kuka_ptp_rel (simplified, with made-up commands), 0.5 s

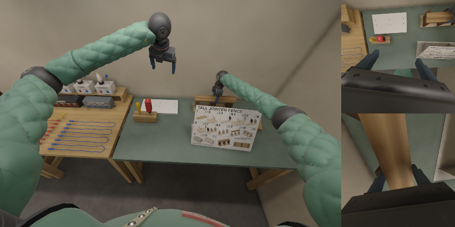R joints 63 29 -68 55 66 -83 112, 992 -316 144, -1 0 -100, -100 -1 1, 70. L joints 79 35 -68 111 -108 103 53, 769 83 522, 26 0 -97, -26 -96 -7, 100. Torso joints 902. Base. Camera 149 4 860, 67 5 -74, 7 -100 0

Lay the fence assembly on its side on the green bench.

R: PTP_REL {A1 1.79, A2 1.94, A3 -0.28, A4 3.95, A5 1.12, A6 -2.26, A7 1.83}
R: GRIP(59.7)
L: PTP_REL {A1 0.04, A2 0.05, A3 0.05, A4 0.21, A5 0.05, A6 0.08, A7 0.14}
